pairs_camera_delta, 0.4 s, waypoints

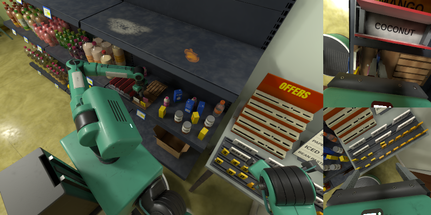R 331 238 506, 34 36 87, 54 68 -49, 110. L -151 -98 1165, -2 59 81, 59 -65 48, 5. Base. Camera 916, 2 -59 -81

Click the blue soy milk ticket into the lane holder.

R: position x=+0 y=+0 z=+0 | L: position x=+0 y=-2 z=-3 grip=-5 | base forward=+0 left=+0 turn_left=+0.0
